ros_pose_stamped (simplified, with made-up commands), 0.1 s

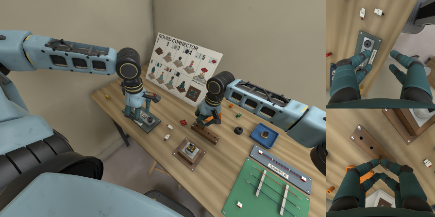R 501 17 867, 0 0 -100, -50 87 0, 1, tips 18 -10 130, 19 7 130, -19 4 131, -19 -7 130. L 356 262 947, 0 0 -100, -99 -11 0, 40, tips 18 28 131, 19 -28 131, -19 -28 131, -19 28 131. Base. Camera 122 37 1352, 57 29 -77, 45 -89 0
right_pose: {position: {x: 0.5005, y: 0.0169, z: 0.8670}, orientation: {x: 0.259, y: -0.966, z: -0.001, w: 0.002}}
right_gripper: {position: 0.0008}
right_thumb: {thumb_x: 0.0183, thumb_y: -0.0102, thumb_z: 0.1304}
right_index: {index_x: 0.0186, index_y: 0.0068, index_z: 0.1305}
right_middle: {middle_x: -0.0186, middle_y: 0.0042, middle_z: 0.1306}
right_ring: {ring_x: -0.0186, ring_y: -0.0071, ring_z: 0.1304}
left_pose: {position: {x: 0.3565, y: 0.2622, z: 0.9475}, orientation: {x: 0.746, y: -0.666, z: -0.002, w: 0.001}}
left_gripper: {position: 0.0396}
left_thumb: {thumb_x: 0.0183, thumb_y: 0.0278, thumb_z: 0.1311}
left_index: {index_x: 0.0186, index_y: -0.0280, index_z: 0.1313}
left_middle: {middle_x: -0.0186, middle_y: -0.0280, middle_z: 0.1312}
left_ring: {ring_x: -0.0186, ring_y: 0.0280, ring_z: 0.1310}
base: {forward: 0.0000, left: 0.0000, turn_left: 0.000}

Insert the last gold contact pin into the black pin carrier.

right_pose: {position: {x: 0.5003, y: 0.0161, z: 0.8794}, orientation: {x: 0.259, y: -0.966, z: -0.001, w: 0.002}}
right_gripper: {position: 0.0000}
right_thumb: {thumb_x: 0.0183, thumb_y: -0.0026, thumb_z: 0.1275}
right_index: {index_x: 0.0186, index_y: -0.0049, index_z: 0.1251}
right_middle: {middle_x: -0.0186, middle_y: -0.0076, middle_z: 0.1244}
right_ring: {ring_x: -0.0186, ring_y: 0.0044, ring_z: 0.1249}
left_pose: {position: {x: 0.3565, y: 0.2621, z: 0.9475}, orientation: {x: 0.746, y: -0.666, z: -0.002, w: 0.001}}
left_gripper: {position: 0.0392}
left_thumb: {thumb_x: 0.0183, thumb_y: 0.0276, thumb_z: 0.1311}
base: {forward: 0.0000, left: -0.0001, turn_left: 0.000}
